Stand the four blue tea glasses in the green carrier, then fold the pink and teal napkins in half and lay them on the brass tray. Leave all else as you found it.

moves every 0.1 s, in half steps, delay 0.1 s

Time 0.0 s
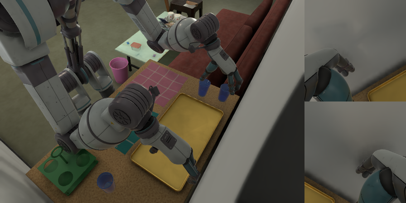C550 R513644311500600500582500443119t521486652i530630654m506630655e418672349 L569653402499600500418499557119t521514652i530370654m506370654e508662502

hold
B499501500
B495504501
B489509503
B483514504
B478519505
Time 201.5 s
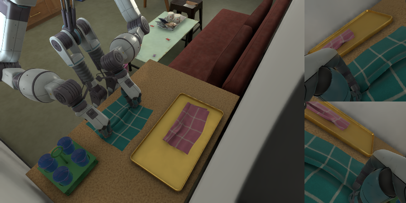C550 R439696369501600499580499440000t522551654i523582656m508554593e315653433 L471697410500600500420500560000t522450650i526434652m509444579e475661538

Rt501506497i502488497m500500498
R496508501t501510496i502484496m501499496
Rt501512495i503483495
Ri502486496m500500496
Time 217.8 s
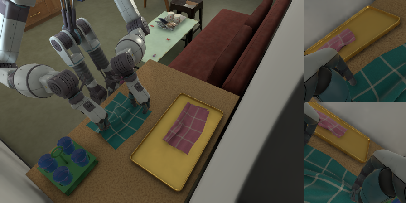C550 R439683370500600500580500440000t522556652i524575655m509556579e315651428 L480696403492599506420490560024t521473653i522411655m508446593e475658529

hold
hold
Li500501500
hold
L500504500
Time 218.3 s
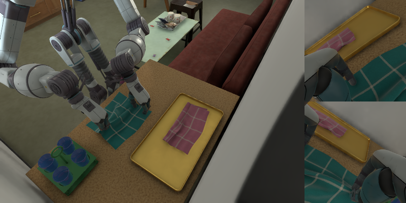C550 R439683370500600500580500440000t522556652i524575655m509556579e315651428 L480696403492599506420490560024t521473653i522411655m508446593e475658529

L500506500
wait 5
L500506500
L504506497
L507508493502500502500
L512508490i500500501
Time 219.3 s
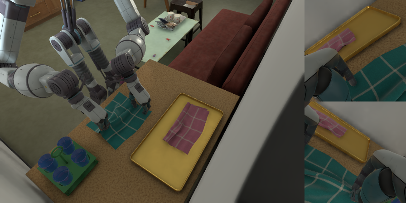C550 R439683370500600500580500440000t522556652i524575655m509556579e315651428 L480696402492600506420490560023t521473653i522413654m508446593e475658529

L514506485
L515508483i499494502
L515508483i499491502
L516508485i498489502
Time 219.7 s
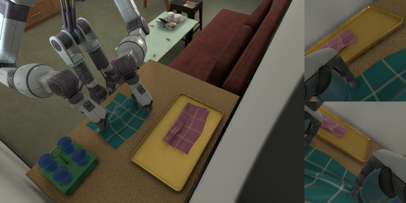C550 R439683370500600500580500440000t522556652i524575655m509556579e315651428 L483696400492599506420490560019t521473653i523420654m508446593e476657527

L518510485i498487502
L520510484502500502500i498485501
L518510489i498484501
Li498482502
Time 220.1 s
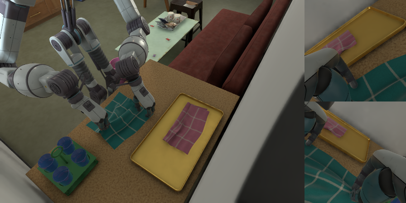C550 R439683370500600500580500440000t522556652i524575655m509556579e315651428 L486696397491599507421489560020t521473653i523419654m508446593e476655524

L506510497i498482502
L504510499i497482502
Li497481502
Li497482501
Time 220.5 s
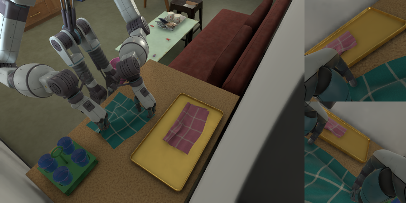C550 R439683370500600500580500440000t522556652i524575655m509556579e315651428 L486696396491599507421489560022t521473653i523415654m508446593e476655523

Li497481501
hold
Li498483501
hold
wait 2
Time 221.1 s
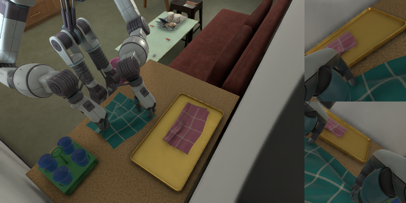C550 R439683370500600500580500440000t522556652i524575655m509556579e315651428 L486696396491599506421489560024t521473653i522411654m508446593e476655523

L502492502e522488500
L497476507500498500500e539480503
L477474520497500496500i499497501e525492516
L453484536497502494500i501511500e499514533
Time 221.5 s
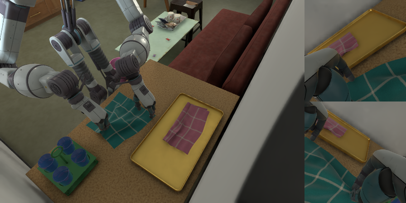C550 R440683369500600500580500440000t522556652i524575655m509556579e315651428 L486693397492600506420490559031t521473653i520396655m508446593e481653524

L438496543497502492500i502514500e486524537
L442502540495500493500i501512499e484524537
L456510530i501506499
L471522521500500498500
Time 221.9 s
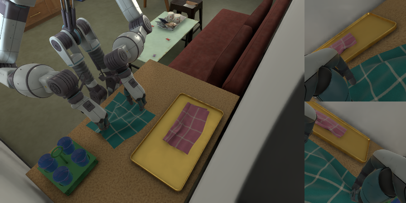C550 R439683370500600500580500440000t522556652i524575655m509556579e315651428 L475692405497600502420497560025t521473653i522409655m508446593e479657532

L488524510
L493522505
hold
hold
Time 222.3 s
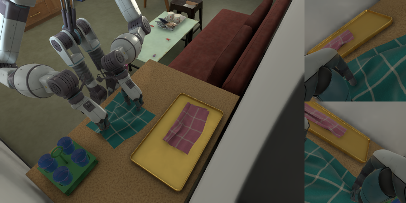C550 R439683369500600500580500440000t522556652i524575655m509556579e315651428 L471696408498600502420497560024t521473653i522412655m508446593e477659535

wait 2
L500502500
L500504500500502502500
L500508500
L500510500
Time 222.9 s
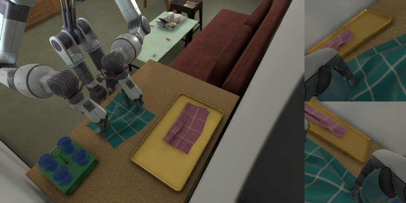C550 R439683370500600500580500440000t522556652i524575655m509556579e315651428 L471697408498600502421497561024t521473653i522412655m508446593e477659535

L500510500500500502500
hold
L500508500
hold
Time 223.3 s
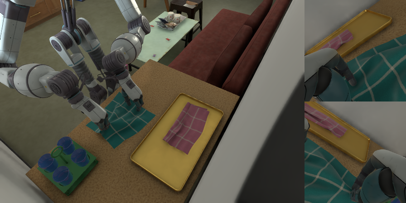C550 R439683370500600500580500440000t522556652i524575655m509556579e315651428 L472697408497600501421497561023t521473653i522412654m508446593e477659535

Li499499501
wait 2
Lt500498500i500501500
L498508502t500495500i500504500
L496508503i501506500
L494508503t500495500
L495508505t500495500i501507500
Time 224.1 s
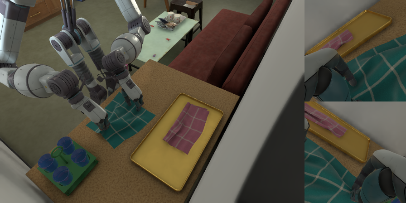C550 R439683370500600500580500440000t522556652i524575655m509556579e315651428 L471697408498600501421497561019t521469653i522413655m508446593e477659535

L493508505t500495500i501509499
Lt500496500i501510499
L495508505t500496500i501511499
L495508505t500496500
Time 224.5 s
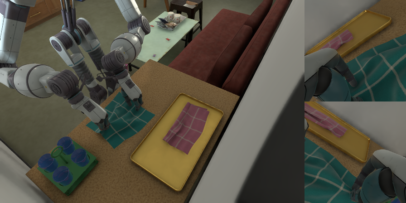C550 R439683370500600500580500440000t522556652i524575655m509556579e315651428 L471696408498600501421498561013t521463653i522415656m508446593e477660536

L493508505t500496500i501509499
Lt500496500i501510499
L495508505t500496500
L495508505t500495500i501509499
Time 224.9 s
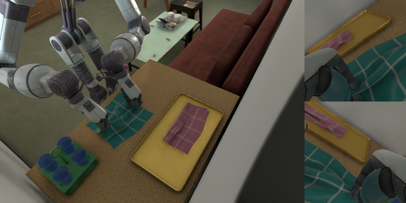C550 R439683370500600500580500440000t522556652i524575655m509556579e315651428 L470696409498600501421497561005t522459653i523421656m508446593e476660536

L493508505t500495500i501509499
Lt500495500i501509499
L495508505t500495500i501509499
Lt500495500i502510499
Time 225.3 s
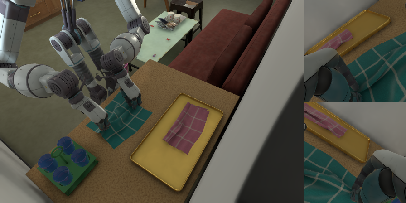C550 R439683370500600500580500440000t522556652i524575655m509556579e315651428 L469696409497600501421497561000t522453654i524426656m508446593e476660536

Lt500495500i502509499
L496508503t500495500i502510498
Lt500495499i501508498
Lt500489496i501513496m500500497
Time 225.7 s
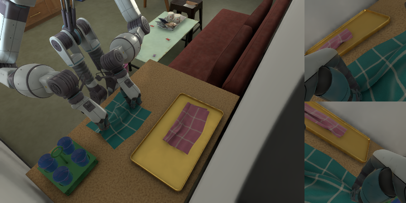C550 R439683370500600500580500440000t522556652i524575655m509556579e315651428 L469697409497600501421497561000t522450654i525431656m508446593e476660537

Lt501484494i503519494m500501496
Lt501483494i503520493
Lm500500496
Lm500500496
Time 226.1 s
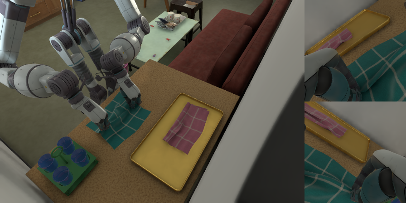C550 R439683370500600500580500440000t522556652i524575655m509556579e315651428 L469697409497600501421497561000t522450654i525432656m508446590e476660537

Lm500500496
Lm500500496
Lm500500496
Lm500500496
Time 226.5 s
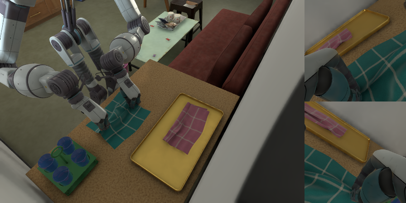C550 R439683370500600500580500440000t522556652i524575655m509556579e315651428 L469697409497600501421497561000t521450654i524432656m508446585e476660537

Lm500500496
Lm500499497
hold
Lm500498499
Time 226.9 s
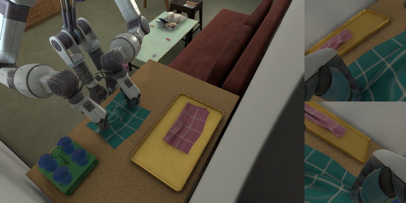C550 R439683370500600500580500440000t522556652i524575655m509556579e315651428 L469697409497600501421497561000t521451654i524432656m509446580e476660537

hold
hold
hold
hold
hold
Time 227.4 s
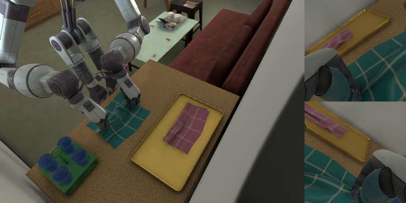C550 R439683370500600500580500440000t522556652i524575655m509556579e315651428 L469697409497600502421496561000t521451654i525433656m508444579e476660536

hold
hold
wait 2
L500502502
L500498502
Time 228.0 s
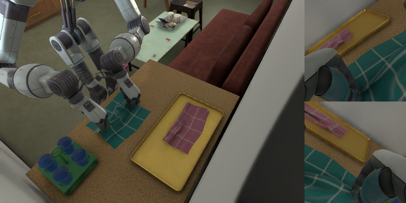C550 R439683370500600500580500440000t522556652i524575655m509556579e315651428 L469697409497600501421497561000t521450654i524432656m508444579e476660537

L498492500
L498486500500500498500
L498480498
L500480500500500498500
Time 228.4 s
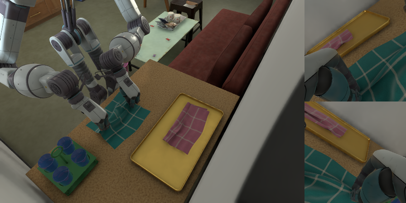C550 R439683369500600500580500440000t522556652i524575655m509556579e315651428 L469694409498600502421497561000t520450654i524433656m508444579e476660536

L500482500500498498500
L498482500500498498500
L498486498500500498500
hold
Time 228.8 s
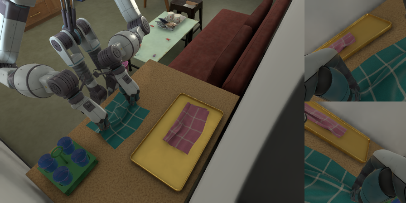C550 R439683369500600500580500440000t522556652i524575655m509556579e315651428 L469690409499600501420499560000t520449654i524431656m508444579e476660535

hold
hold
hold
hold
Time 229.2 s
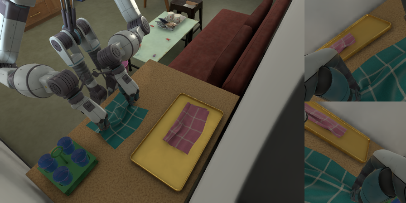C550 R439683370500600500580500440000t522556652i524575655m509556579e315651428 L468690409499600501421499561000t521449654i524432656m508444579e476660535

hold
hold
hold
hold
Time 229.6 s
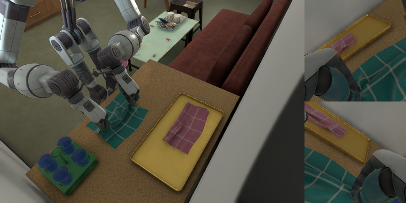C550 R439683370500600500580500440000t522556652i524575655m509556579e315651428 L469690409499600501420499561000t519450654i525433656m508444579e476660535

hold
hold
hold
hold
